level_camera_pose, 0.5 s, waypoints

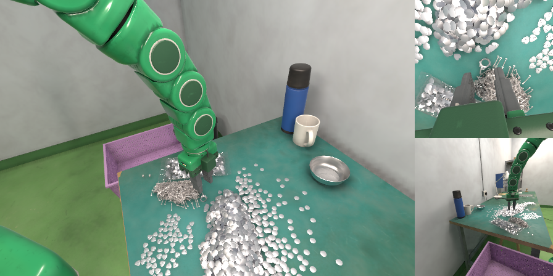R -58 465 410, 1 100 0, -68 0 -74, 30. Camera 549, -6 60 79, 100 10 0
R485616353501600500432500426030

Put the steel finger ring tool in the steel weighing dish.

R484634354
